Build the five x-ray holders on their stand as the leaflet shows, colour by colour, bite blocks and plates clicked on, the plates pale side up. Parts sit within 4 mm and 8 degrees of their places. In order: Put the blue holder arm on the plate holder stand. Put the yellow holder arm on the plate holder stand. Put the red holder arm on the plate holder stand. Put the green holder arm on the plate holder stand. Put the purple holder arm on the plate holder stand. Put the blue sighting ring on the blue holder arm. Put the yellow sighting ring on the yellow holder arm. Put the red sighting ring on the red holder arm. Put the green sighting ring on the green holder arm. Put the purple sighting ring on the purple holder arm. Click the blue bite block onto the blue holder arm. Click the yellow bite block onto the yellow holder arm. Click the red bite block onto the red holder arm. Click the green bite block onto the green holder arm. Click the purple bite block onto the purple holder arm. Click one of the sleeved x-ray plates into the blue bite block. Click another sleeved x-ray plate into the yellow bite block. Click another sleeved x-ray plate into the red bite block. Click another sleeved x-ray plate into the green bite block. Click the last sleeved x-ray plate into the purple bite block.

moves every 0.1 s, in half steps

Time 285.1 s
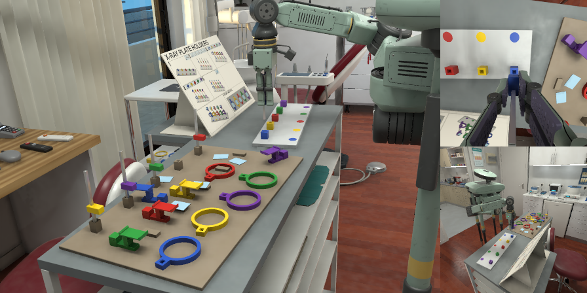C521 R530583552500600500470500405015e617547556

R499542497502500501500
R499544497
R500536500
R502530501
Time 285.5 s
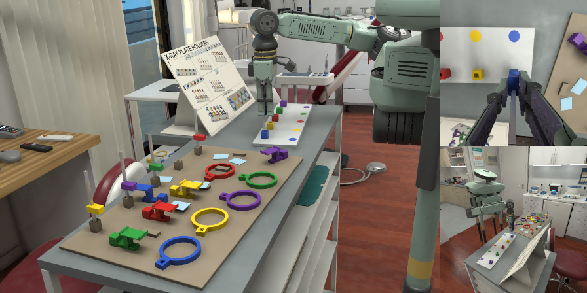C521 R530591552500600501470501404015e618552557

R500528500
R499528497e502506501
R500526500
R502514501
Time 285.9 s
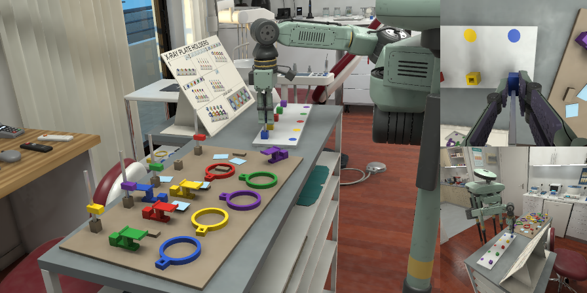C521 R530597552500600501470501405015e619554558

R500506500500500500500
hold
hold
R500502500500500500521
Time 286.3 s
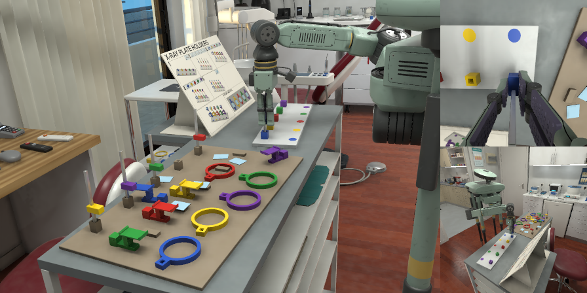C521 R530598552500600501470501405015e619554558

hold
hold
hold
hold
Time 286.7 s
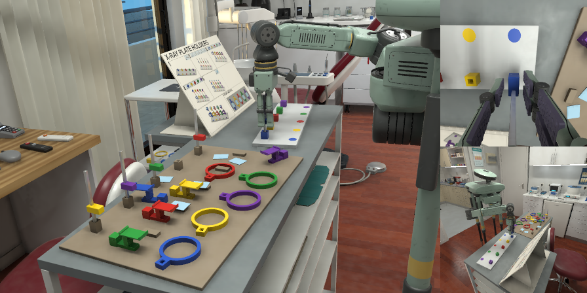C521 R530598552500600501470501405036e619554558

hold
hold
hold
R503480499
R506462496
